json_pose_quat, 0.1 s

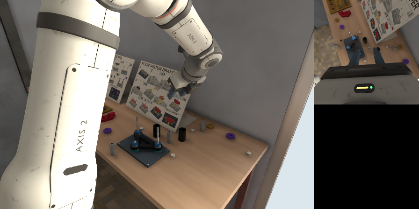R 595 144 264, 23 56 -80, 93 -37 0, 40. Base. Camera 46 -217 571, 68 56 -47, 63 -78 -1
{"arm": {"position": [0.595, 0.144, 0.264], "rotation": [0.178, -0.785, -0.531, -0.264], "gripper": 0.040}, "base": [0.000, 0.000, 0.000]}

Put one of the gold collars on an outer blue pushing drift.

{"arm": {"position": [0.654, 0.122, 0.265], "rotation": [0.168, -0.803, -0.503, -0.270], "gripper": 0.050}, "base": [0.000, 0.000, 0.001]}
